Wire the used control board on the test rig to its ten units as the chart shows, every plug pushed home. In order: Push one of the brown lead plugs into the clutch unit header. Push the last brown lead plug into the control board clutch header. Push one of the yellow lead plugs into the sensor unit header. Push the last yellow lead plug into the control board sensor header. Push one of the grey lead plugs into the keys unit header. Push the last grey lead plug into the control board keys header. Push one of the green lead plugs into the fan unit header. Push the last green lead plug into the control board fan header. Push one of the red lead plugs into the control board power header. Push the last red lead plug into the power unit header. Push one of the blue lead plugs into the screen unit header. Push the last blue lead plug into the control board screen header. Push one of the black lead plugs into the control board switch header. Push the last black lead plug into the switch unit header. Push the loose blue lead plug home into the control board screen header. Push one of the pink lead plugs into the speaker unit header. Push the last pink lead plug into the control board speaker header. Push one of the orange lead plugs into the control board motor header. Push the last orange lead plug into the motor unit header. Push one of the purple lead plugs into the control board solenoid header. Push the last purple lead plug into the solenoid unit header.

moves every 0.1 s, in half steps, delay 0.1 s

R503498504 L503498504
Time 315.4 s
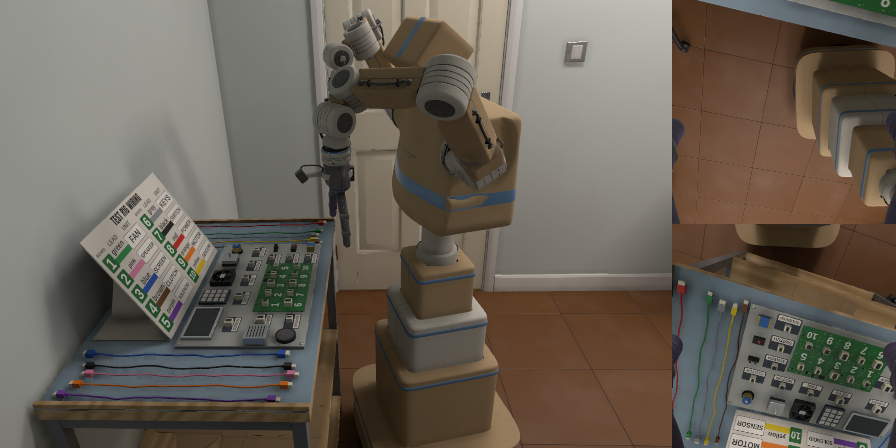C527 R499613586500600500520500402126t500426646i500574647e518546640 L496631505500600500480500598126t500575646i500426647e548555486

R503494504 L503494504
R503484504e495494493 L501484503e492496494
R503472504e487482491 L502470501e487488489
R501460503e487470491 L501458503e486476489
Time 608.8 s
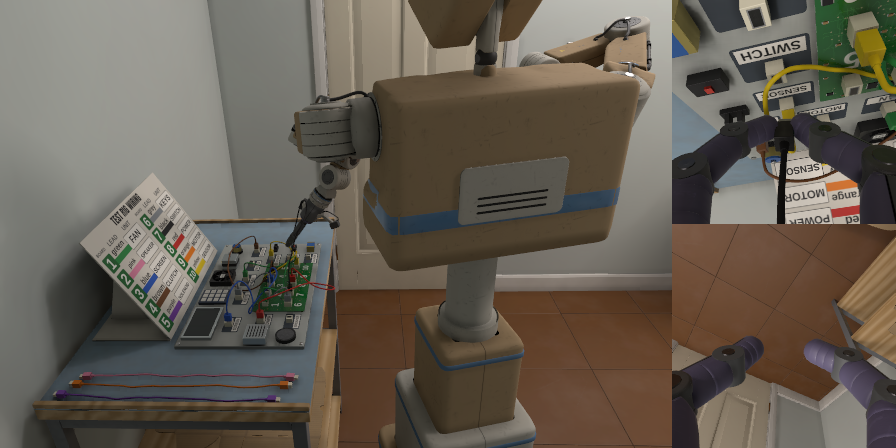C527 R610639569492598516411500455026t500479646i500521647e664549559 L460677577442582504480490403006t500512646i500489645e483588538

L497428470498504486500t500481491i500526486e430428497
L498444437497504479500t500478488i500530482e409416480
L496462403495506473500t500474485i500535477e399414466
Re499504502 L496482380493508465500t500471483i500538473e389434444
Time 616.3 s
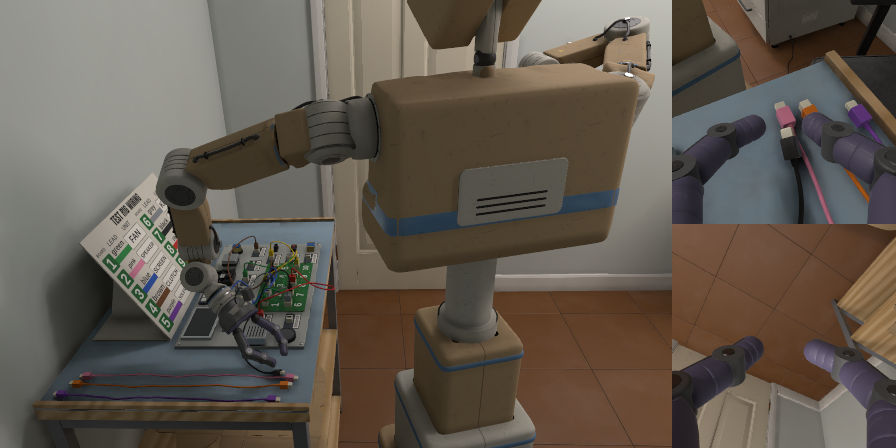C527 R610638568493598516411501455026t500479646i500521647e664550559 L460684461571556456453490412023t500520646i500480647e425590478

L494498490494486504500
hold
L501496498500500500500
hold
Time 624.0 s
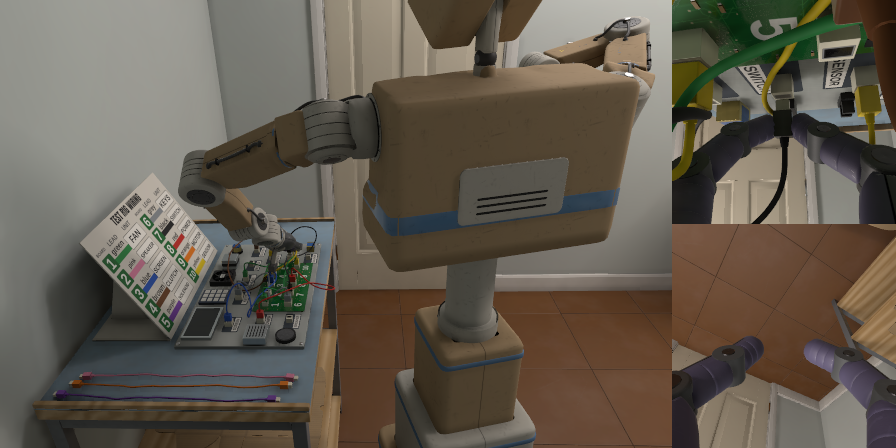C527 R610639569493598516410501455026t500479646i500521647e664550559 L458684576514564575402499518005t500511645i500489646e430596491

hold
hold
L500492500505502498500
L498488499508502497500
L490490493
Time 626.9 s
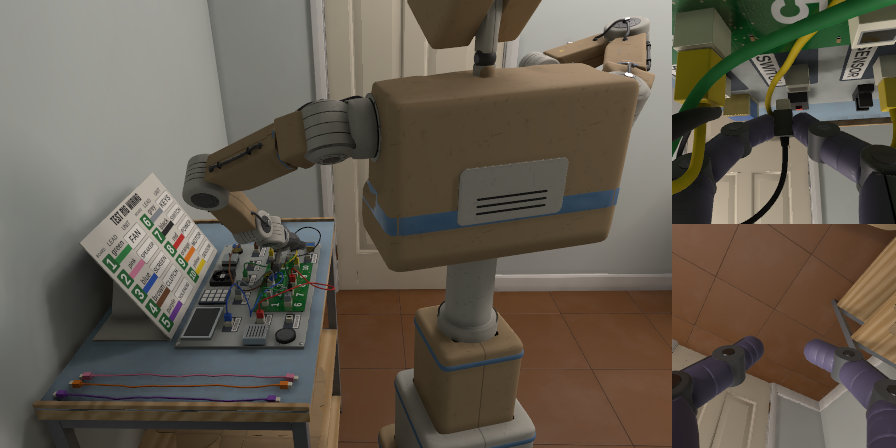C527 R610639569493598516410501455026t500479646i500521647e664550559 L460684578515562577402500519006t500512646i500489646e432598492

L486496487
L491500491
hold
hold
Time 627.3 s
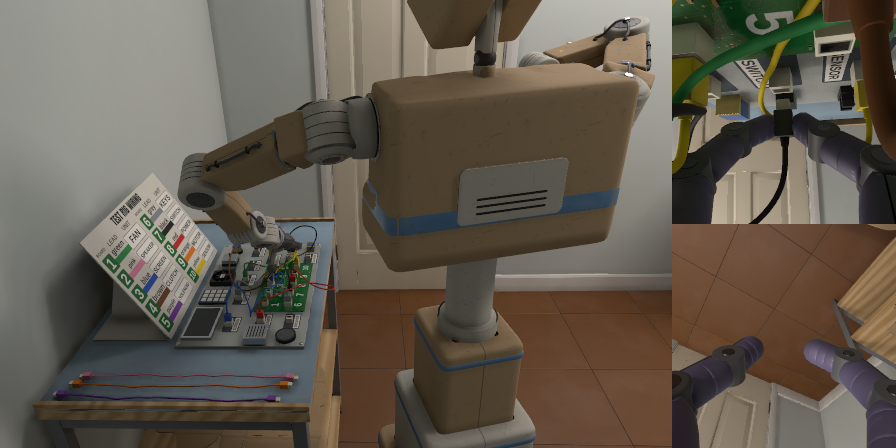C527 R610638568493598516410501455026t500479646i500521647e664550559 L458684576515562577402500519006t500512646i500489646e430597490

hold
L503498499496494500500
L506498501489484504500
L508498502487484505500
L505502498492490503500t500483492i500524487
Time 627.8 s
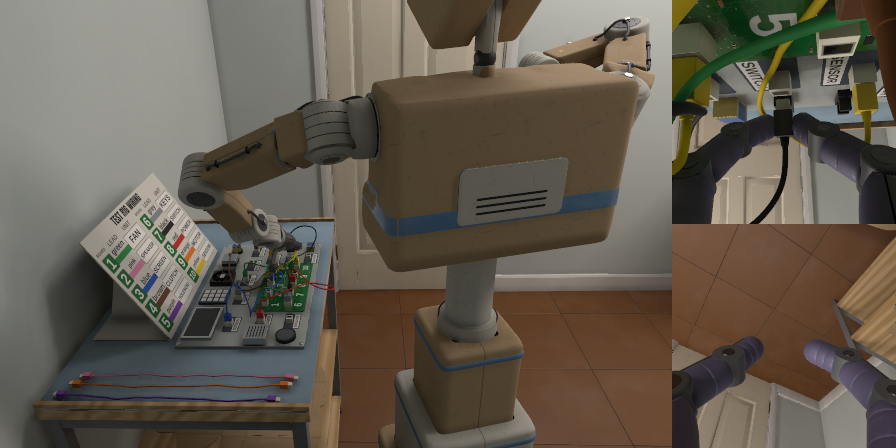C527 R610638568493598516410501455026t500479646i500521647e664550559 L458684577510564576401499514006t500512646i500489646e430597491

L502504496t500485493i500522489
L500504496
L502502496
L502502496
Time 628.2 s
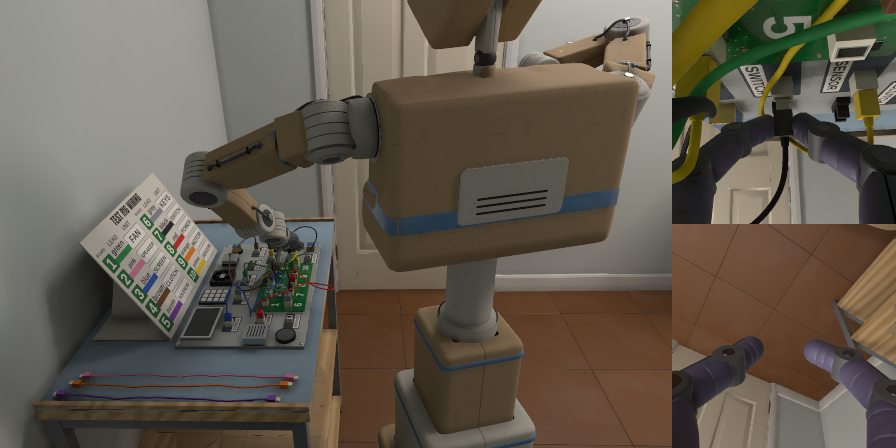C527 R610639569493598516411501455026t500479646i500521647e664550559 L458685576506567574400499510006t500512646i500489646e431597492

L502502496
Lt500483492i500524488
Lt500480490i500528484
Lt500477488i500532481
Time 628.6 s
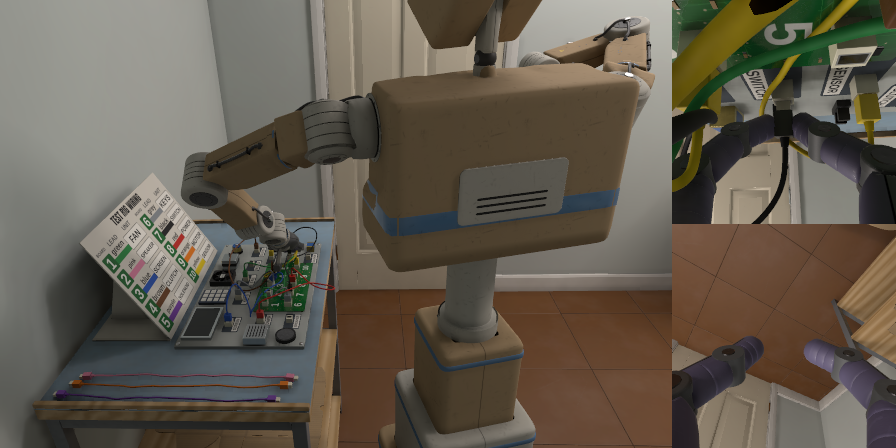C527 R610638569493598516410501455026t500479646i500521647e664550559 L458685576506567574400499510006t500512646i500489646e431597492

Lt500475486i500536477
L501502498t500471482i500541471
L501504498t500470481i500542469
L501506498497500501500
L500510500495500502500i500543469
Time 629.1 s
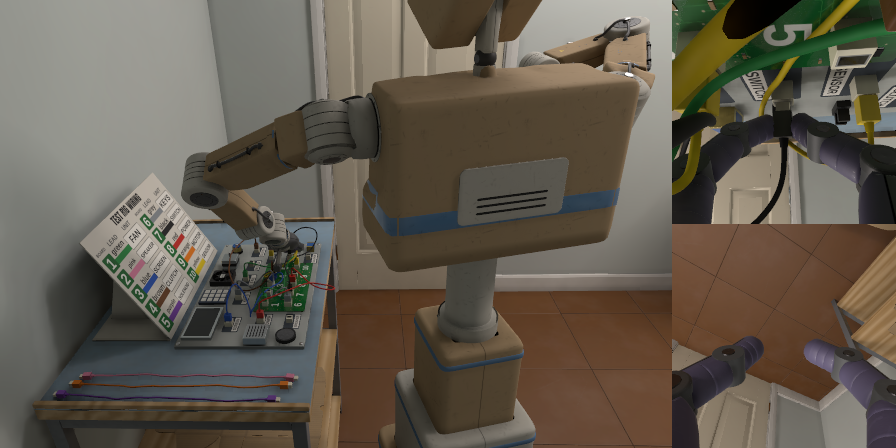C527 R610638568493598516410501455026t500479646i500521647e664550559 L458686576506567574400499510005t500511645i500489646e431597492

L500512500491500500500
L501514498488500501500e506494521
L502516496490500502500
L502520496
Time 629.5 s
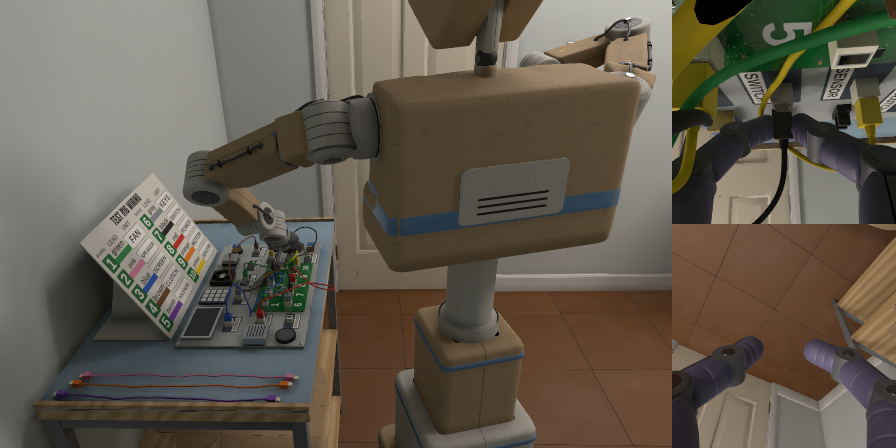C527 R610639568493598516410501455026t500479646i500521647e664550559 L458686577506570571400499509005t500510645i500489646e431596494

L501522494496502500500
L501522494
L501520494
L502514492
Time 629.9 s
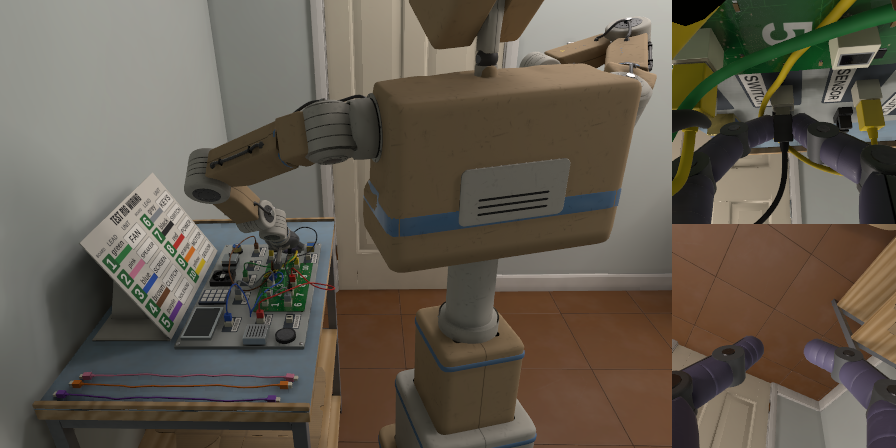C527 R610639568492598516411500455026t500479646i500521647e664550559 L458687577506571570400499510005t500511645i500489645e432596495

L500508491
L500504491
L500504491
hold
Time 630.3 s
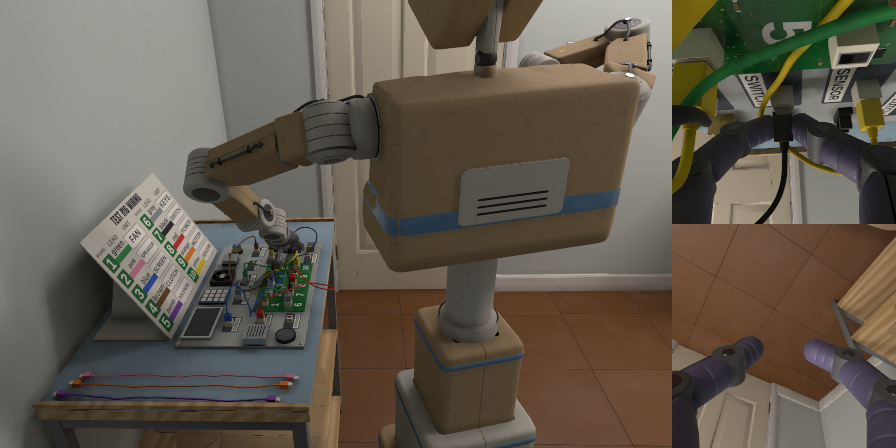C527 R610639569493598516410501455026t500479646i500521647e664550559 L458687577506571570401499510005t500511645i500489645e431596495

L502504492
hold
hold
Lt500471482i500541471
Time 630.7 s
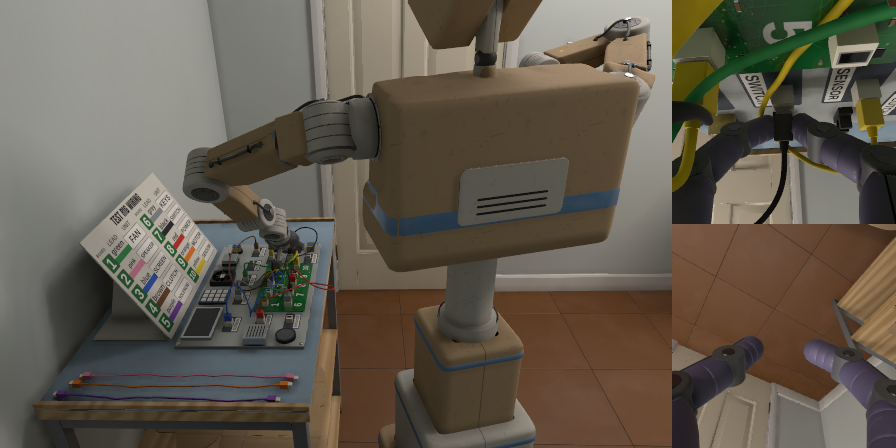C527 R610639569493598516410501455026t500479646i500521647e664550559 L458687577506572570401499510005t500511645i500489646e431596495

L501502494501498498500t500476487i500535479
L499500493504498497500t500480490i500529484
L499500493502498496500t500483492i500525487
Lt500485493i500522489
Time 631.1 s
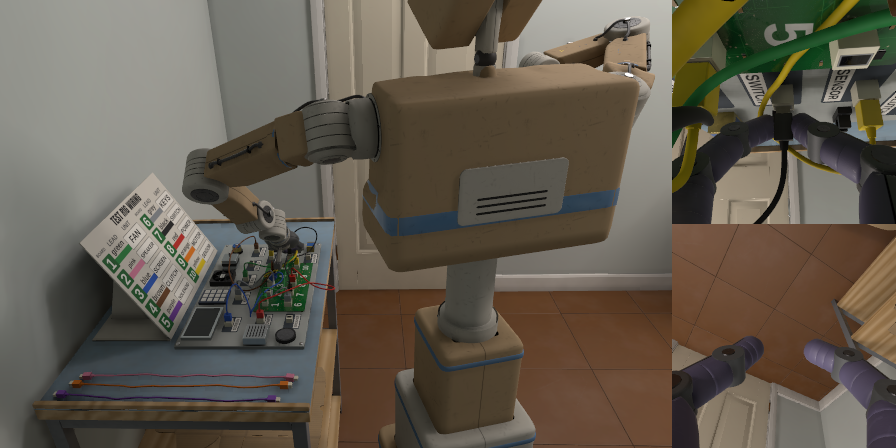C527 R610639569493598516411501455026t500479646i500521647e664550559 L458686577506570571400500509005t500511645i500489646e431596494

L501500494t500487494i500520491
L501500494500500500500t500488495i500518492
hold
Lt500489495i500517492
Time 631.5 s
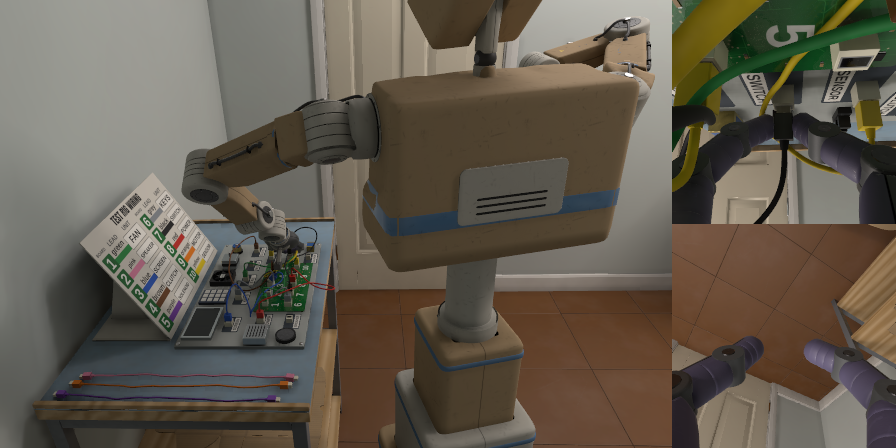C527 R610638569493598516410501455026t500479646i500521647e664550559 L458686577507570571400501509006t500512646i500489646e431596494

Li500516493
hold
Lt500490496
L501500494502500501500i500515494
L501502494504500502500
L501502494504500502500
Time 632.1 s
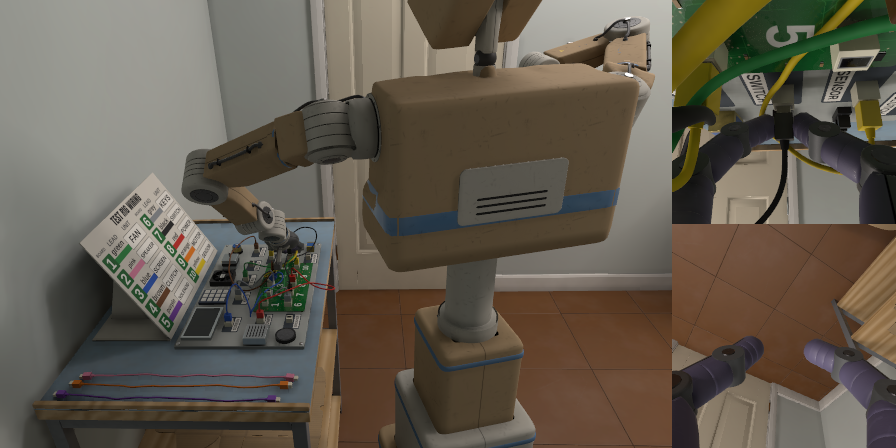C527 R610639569493598516410501455026t500479646i500521647e664550559 L458686577507570571400501509007t500512646i500489646e431596493

L501502494
hold
hold
hold
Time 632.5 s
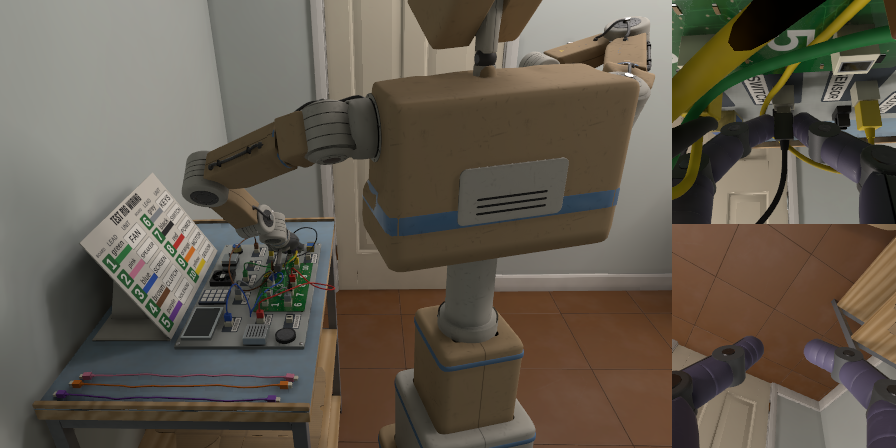C527 R610639569493598516410501455026t500479646i500521647e664550559 L458686576506568573400500509007t500512646i500489646e431597493

Lt500485493i500522489
Lt500476486i500535478
Lt500469481i500543469
hold
L500502496500500500500
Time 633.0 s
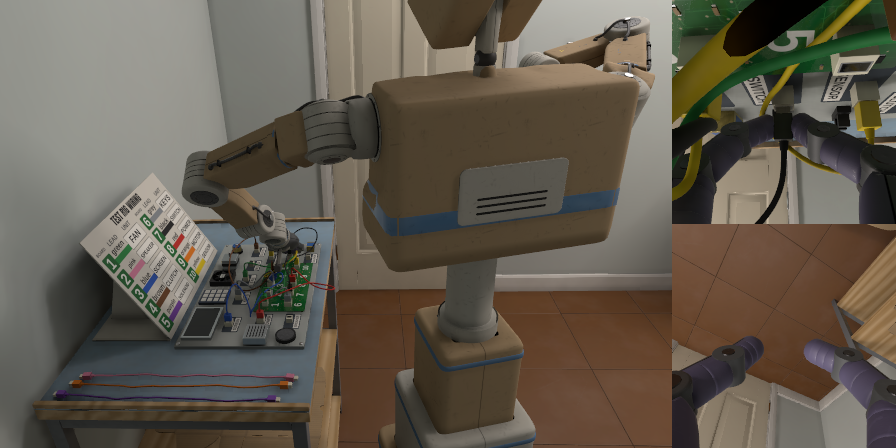C527 R610639569493598516410501455026t500479646i500521647e664550559 L458686576506568573400500509005t500511645i500489646e431597493

L500504496
L502508496502500501500
L502510496
L501514494
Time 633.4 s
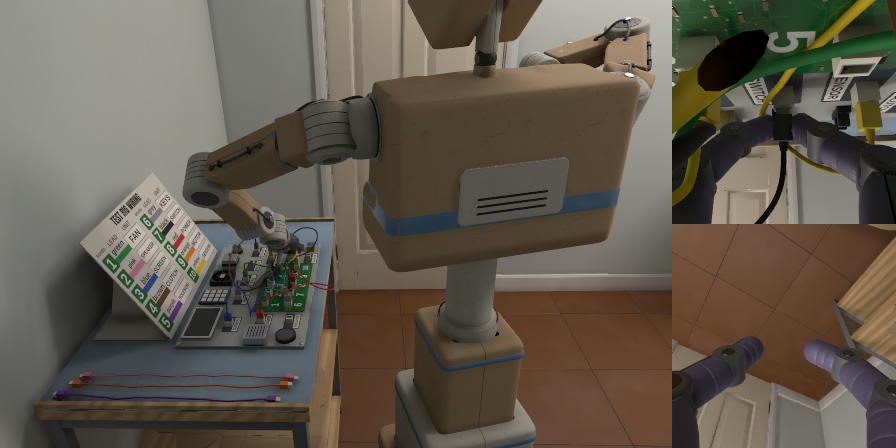C527 R610638568493598516411501455026t500479646i500521647e664550559 L458687577506567574400499508005t500511645i500489646e431597493

L501516494
L501518494
L500516496
L500516496
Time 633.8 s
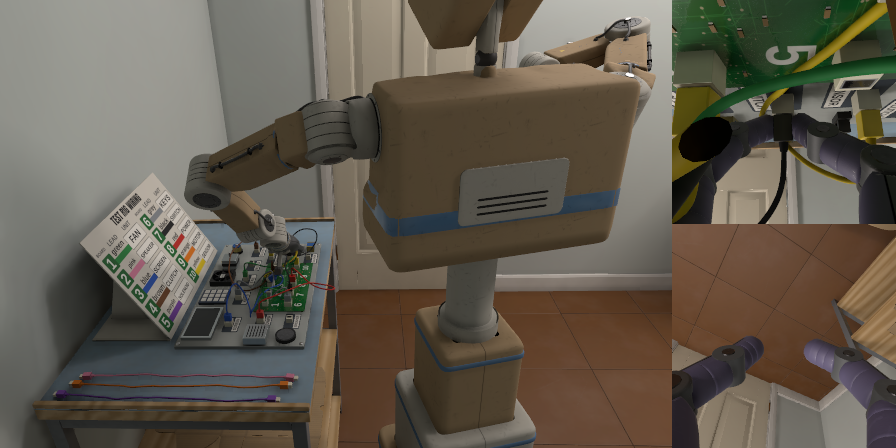C527 R610639568493598516410501455026t500479646i500521647e664550559 L458688576506567574400500508005t500511645i500489646e432599493

hold
L500518496
hold
L501516494
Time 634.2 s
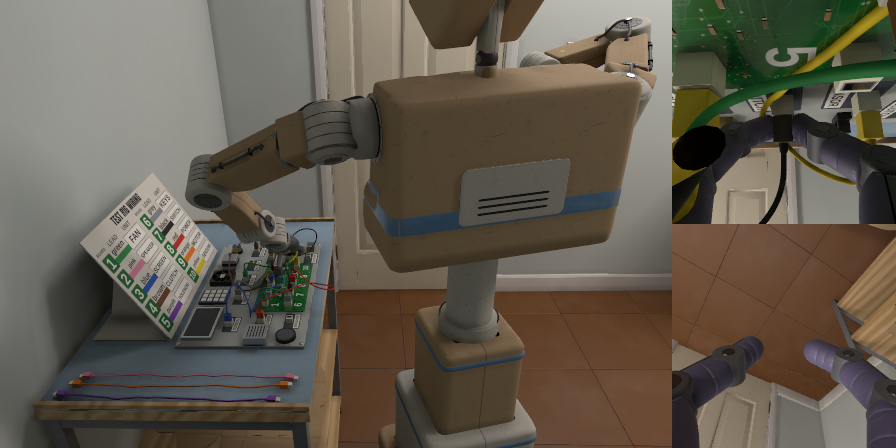C527 R610639568492598516411500455026t500479646i500521647e664550559 L458688577506567574400500508005t500510645i500489646e432599493

L501512494
L502506496
L502502496
L502498496
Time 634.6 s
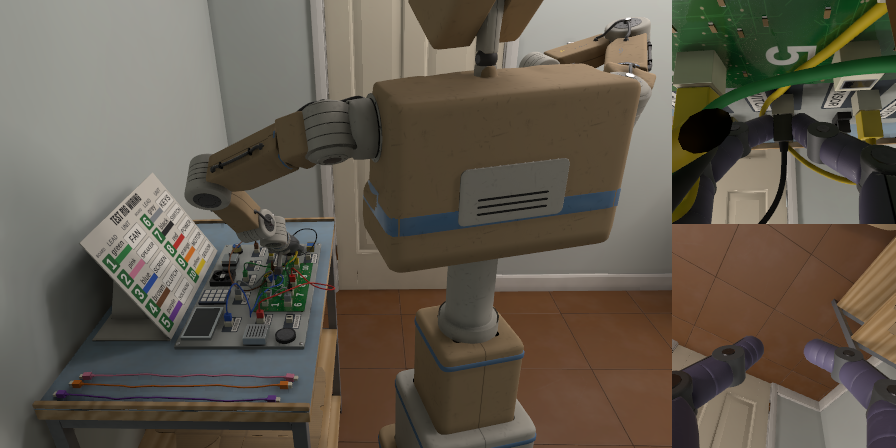C527 R610639569493598516410501455026t500479646i500521647e664550559 L458688576506567574400500508005t500511645i500489646e432599493

hold
L502498496500500500500
hold
hold
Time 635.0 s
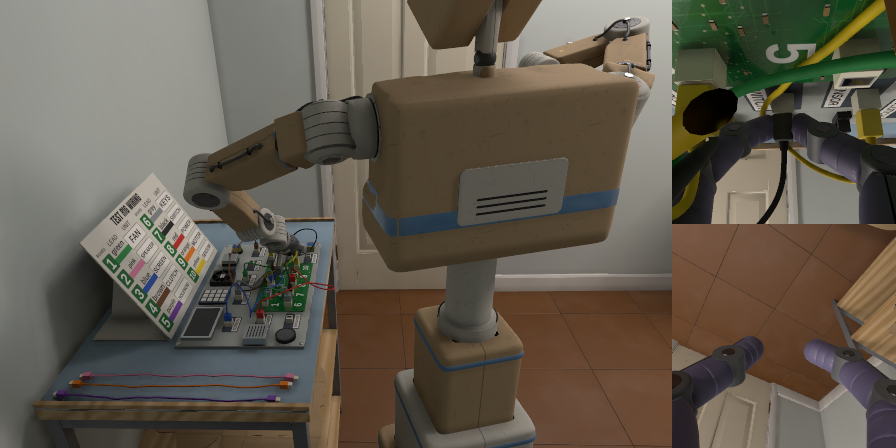C527 R610638569493598516411501455026t500479646i500521647e664550559 L458688576506568573400500508005t500511645i500489646e432598493

Lt500473484i500539473
Lt500486493i500523488
Lt500503499i500500498
Lt500509501i500492501
Lt500509501i500490501
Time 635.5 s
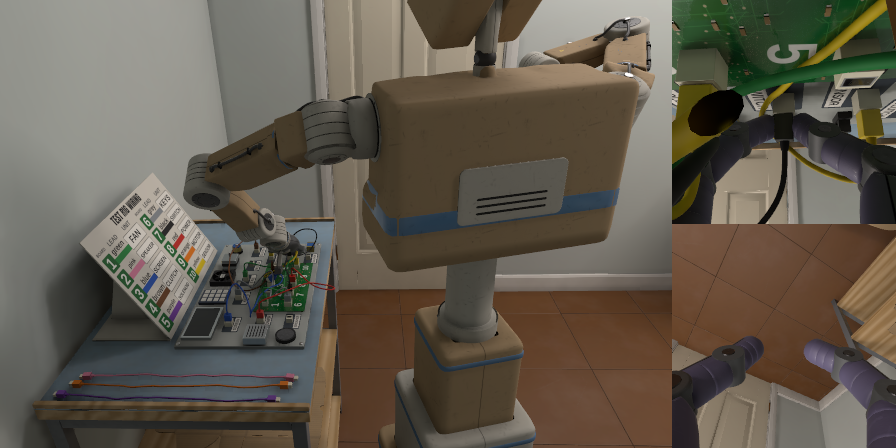C527 R610638569493598516410501455026t500479646i500521647e664550559 L458688576506568573400500508007t500512645i500489646e432598493

Lt500507501i500490501
Lt500502500
Li500495501
L500490491t500499500
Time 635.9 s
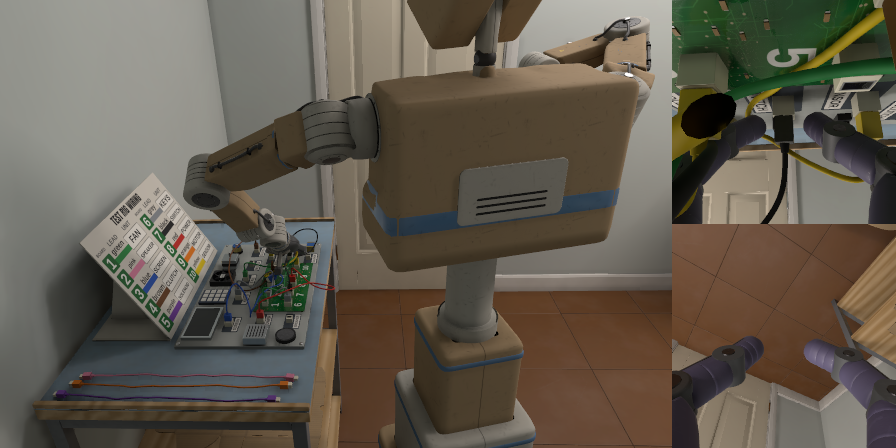C527 R610638569493598516410501455026t500479646i500521647e664550559 L458688576506568573400500508024t500521646i500480646e432598493

L500478478i500498501
L499458466500502500500
L498440463497506501500i500502500
L497428470488516501500
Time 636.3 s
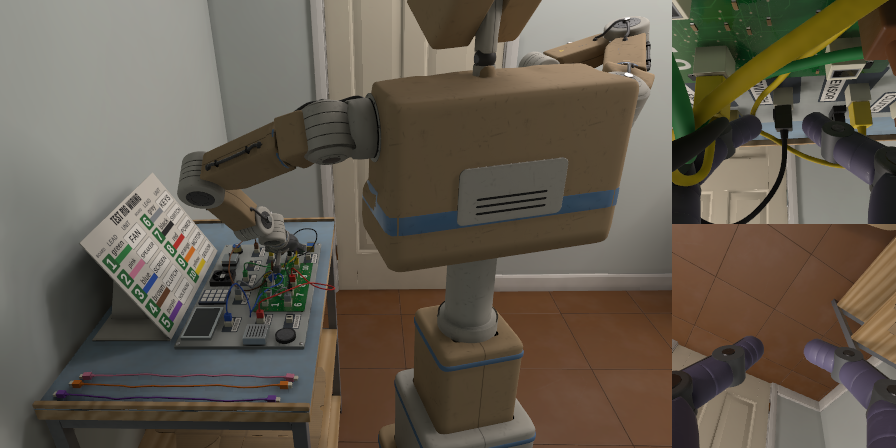C527 R610639569493598516411501455026t500479646i500521647e664550559 L458684572506568573400500509026t500520646i500478647e429595489

L499420479479532503500i500503499
L499422488470544507500i500502500e483424503
L498426495466548510500
L496432494465548512500i500501500
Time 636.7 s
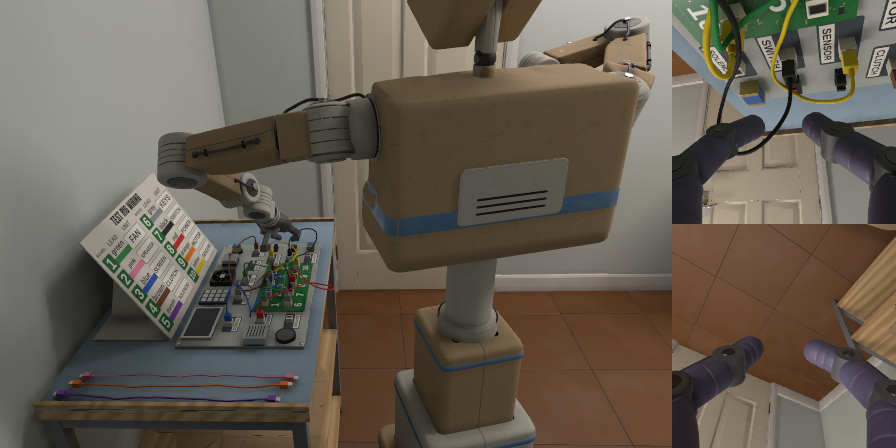C527 R610638568493598516410501455026t500479646i500521647e664550559 L458669567517577562404499528023t500520646i500480647e424581484

L495438491466548515500
L496444485469548518500
L495450478472548522500
L493458468472548524500
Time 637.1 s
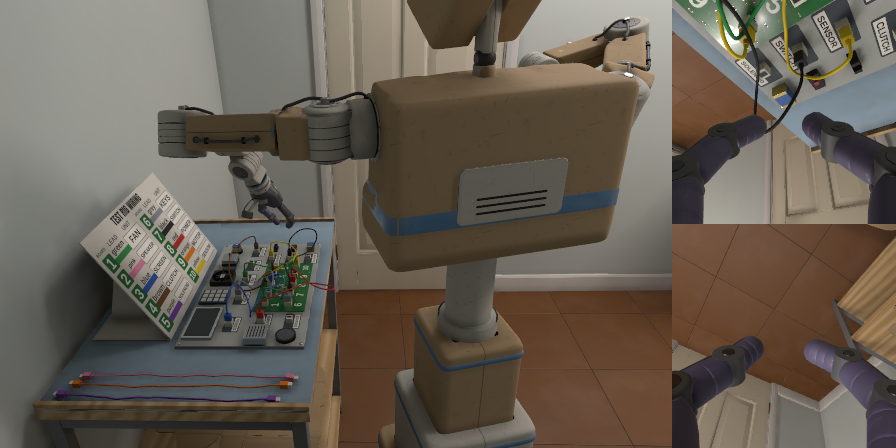C527 R610639569493598516411501455026t500479646i500521647e664550559 L456657565525590536419499559022t500520646i500481647e424571491

L492470461474546525500
L492480454475548528500
L491492451479548530500
L491502451481548531500e523476540
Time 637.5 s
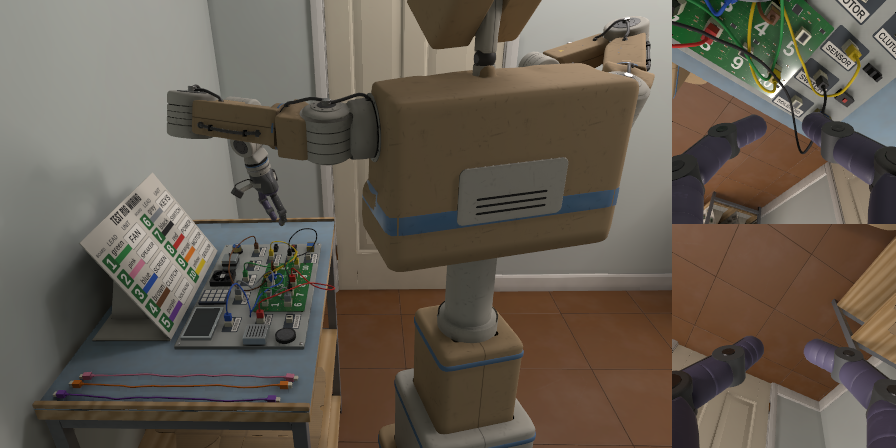C527 R610638569493598516411501455026t500479646i500521647e664550559 L454651557516598512444499583022t500520646i500481647e428564499

L491514451484548532500
L492528456488548534500
L496544462490548533500
L500554473493544532500
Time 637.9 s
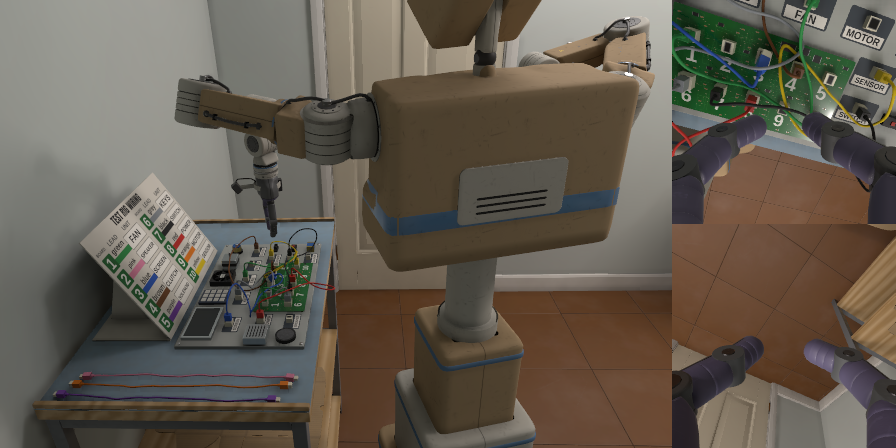C527 R610639569493598516410501455026t500479646i500521647e664550559 L451655547495600499476499597022t500520646i500481647e431561506

L502560483498540528500
L503556490501528521500
L501546494501514512500
L500528496
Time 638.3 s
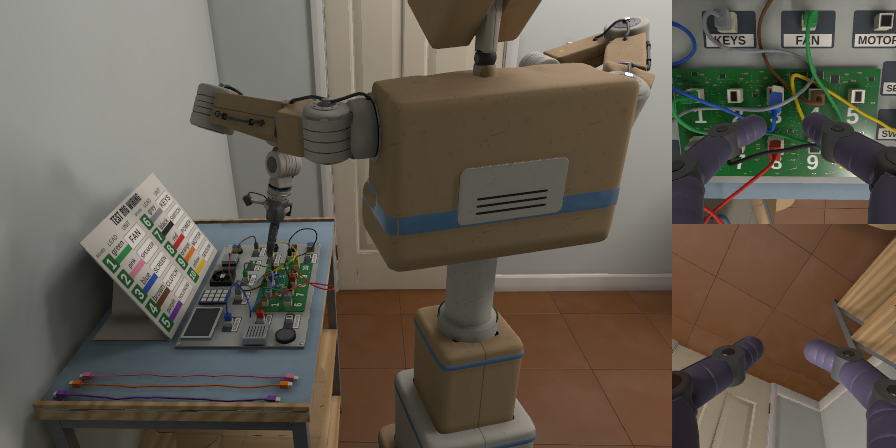C527 R610639569493598516411501455026t500479646i500521647e664550559 L451668543475597501505500600022t500520646i500481647e437569515

L500510496502502501500
hold
L503496499500500500500
hold
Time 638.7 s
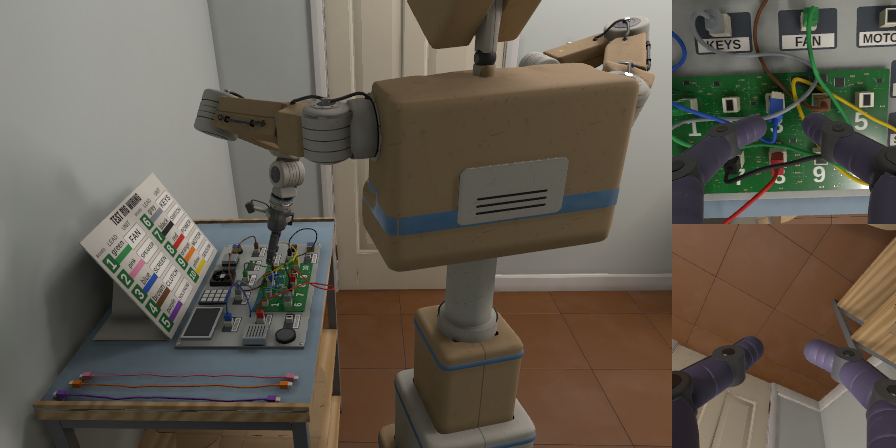C527 R610638569493598516411501455026t500479646i500521647e664550559 L451671543474597502506500600022t500520646i500481647e437570515

hold
L508512493496504503500t500497499i500505498
L514526489493508505500t500490497i500515495
L520536487490512511500t500496499i500507498
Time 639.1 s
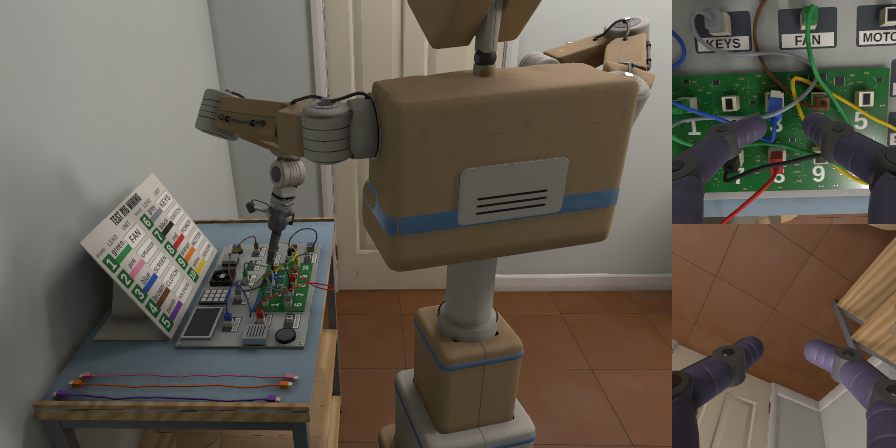C527 R610638569493598516410501455026t500479646i500521647e664550559 L451672543474596500507501600021t500520646i500482646e438571516

L520540487487514514500t500489496i500515494
L513540491488512510500t500504502i500492503e546530538
L507532495495508506500t500505502
L502524496498504504500
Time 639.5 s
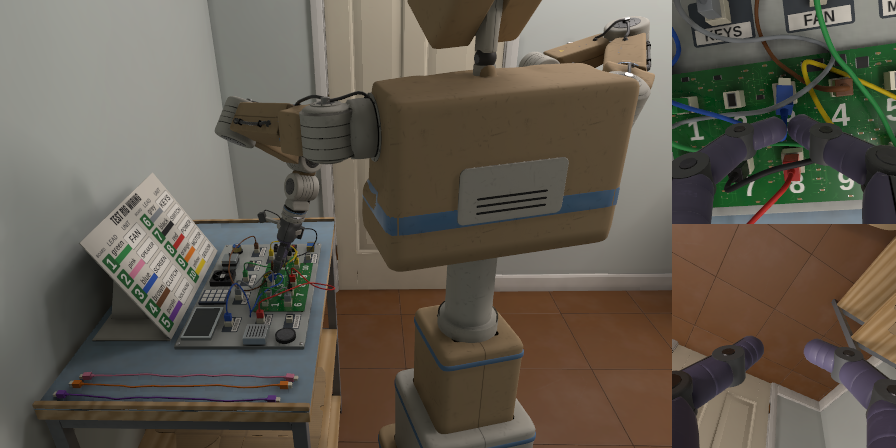C527 R610639569493598516411501455026t500479646i500521647e664550559 L454680541466594495515511598000t500510643i500494642e447577524

L499518497
L492510498
L487500498
L485496499
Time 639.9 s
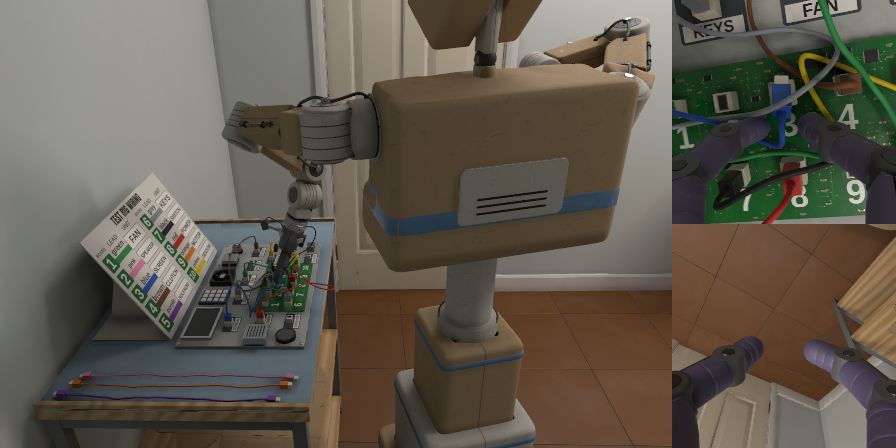C527 R610638569493598516411501455026t500479646i500521647e664550559 L454685541465593495516512598018t500517646i500483646e448580524

L485494499
L490494497
hold
hold
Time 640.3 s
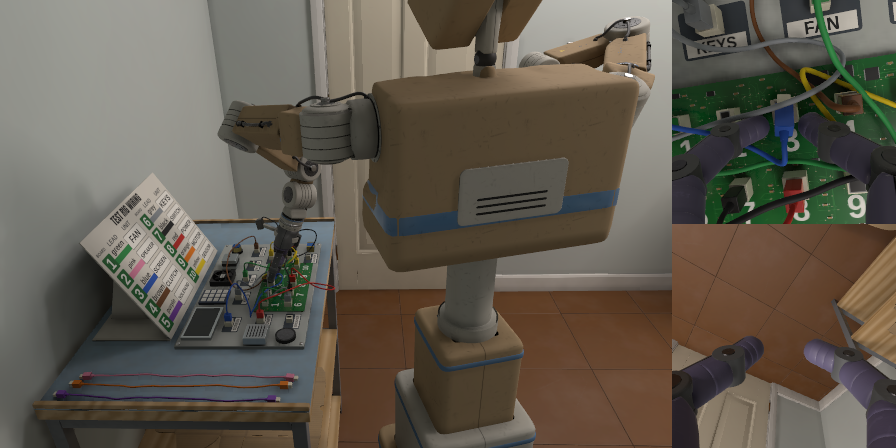C527 R610639569493598516410501455026t500479646i500521647e664550559 L451684541465593495516512598018t500518646i500483646e447579523

hold
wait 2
Lt500496500i500505500
hold
Lt500496500
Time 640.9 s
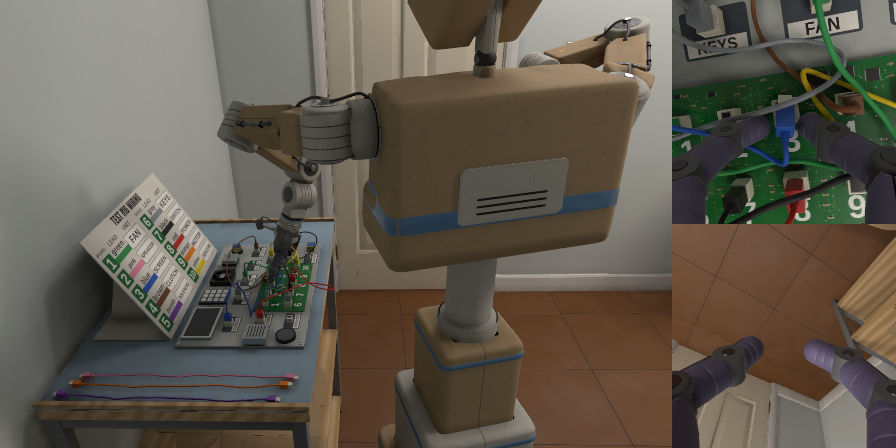C527 R610639569493598516410501455026t500479646i500521647e664550559 L451684541465593495516512598015t500516646i500484647e447579523

Lt500496500i500505500
Lt500501500i500505500
Lt500494498i500509497
Lt500481491i500527486
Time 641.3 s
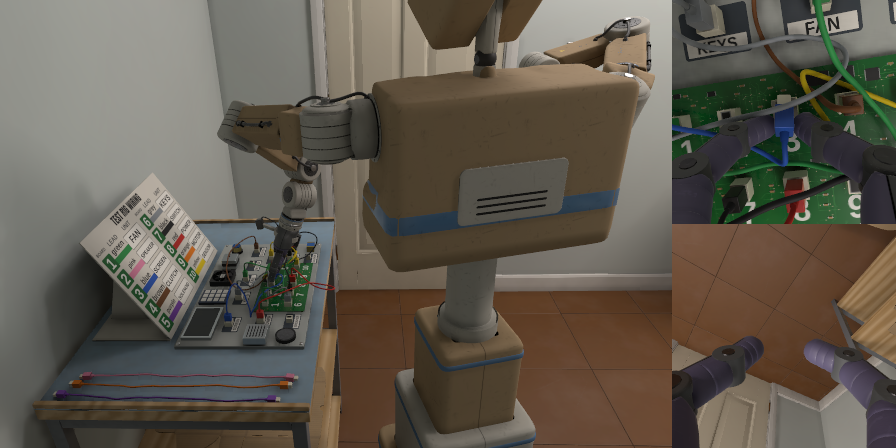C527 R610639569493598516411501455026t500479646i500521647e664550559 L451684541465593495516512598010t500514646i500488647e447579523

Lt500470483i500539472
Lt500468481i500543468
hold
hold
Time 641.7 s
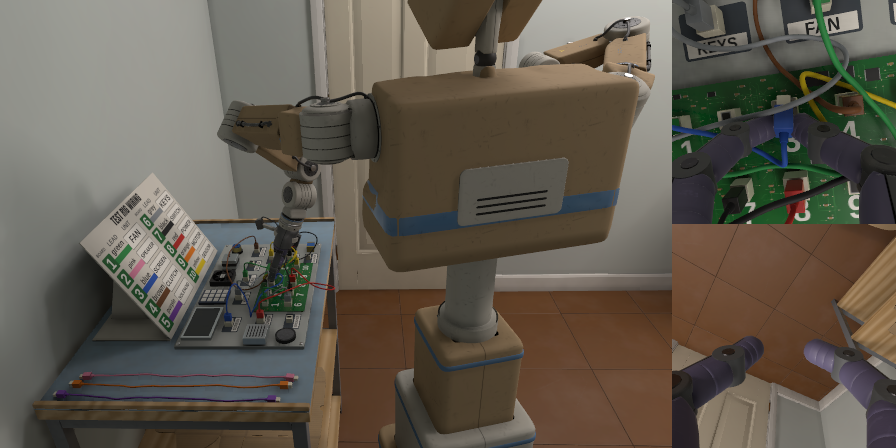C527 R610639569493598516410501455026t500479646i500521647e664550559 L451684541465593495516512598005t500511645i500489646e447579523

hold
L504490497499500497500
L510480498500498491500
L512472499500496482500
L506474496500494473500
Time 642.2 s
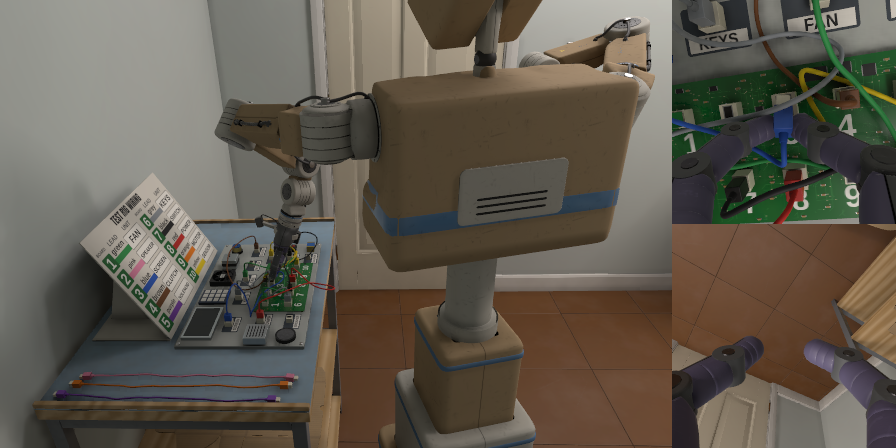C527 R610639569493598516411501455026t500479646i500521647e664550559 L452682541469595494516511598005t500511645i500489646e446578523

L499476497498492468500e451490449
L497480496500492464500
L495482497500494464500
L494482499500494464500
